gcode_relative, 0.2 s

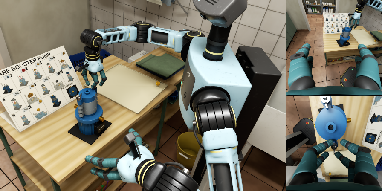R 501 -154 1032, 0 -1 -100, 82 -57 1, 16, tips 18 -9 131, 19 23 131, -19 9 131, -19 -23 131. L 339 335 1182, 59 -68 -43, -73 -68 8, 112, tips 19 66 131, 19 -66 131, -19 -66 131, -19 66 131. Base. Camera 287 711 1670, -1 -78 -62, -100 -4 8

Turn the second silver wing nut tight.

T1 G91 G1 X-0.4 Y-0.5 Z0.1 A0.2 B-0.1 C-25.1 S13.9
T1 M100 (thumb) 1.0 1.3 -0.2
